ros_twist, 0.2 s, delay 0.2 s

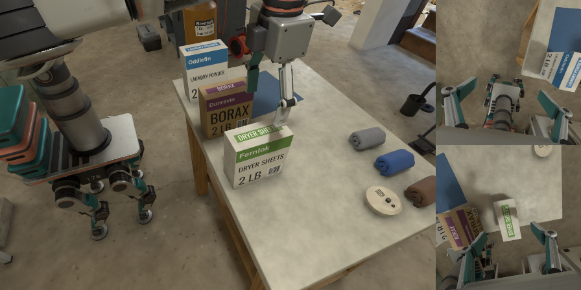R 549 -602 1067, -1 0 -100, 0 -100 0, 110. L 492 45 1122, 0 0 -100, 0 -100 0, 144. Camera 313 -942 1380, 24 63 -74, 93 -36 -1

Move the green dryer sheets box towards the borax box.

finished: true
